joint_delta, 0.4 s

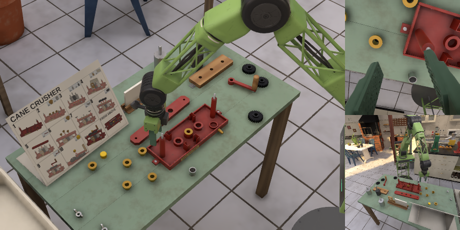R joints -8 42 104 0 35 10, 843 116 170, 0 -1 -100, -2 -100 1, 56. Torso joints 716. Base. Camera 538 1164 1499, 15 -65 -74, -97 -23 1

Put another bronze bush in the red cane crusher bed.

R452541422503535546500 B500500500
